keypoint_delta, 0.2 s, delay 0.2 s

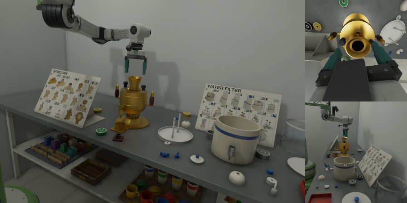R -87 154 1111, 0 100 0, 98 0 -21, 94. Base. Camera 469, 2 28 96, 100 -9 0

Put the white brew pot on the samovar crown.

R496511578499499501499499501 B500500500
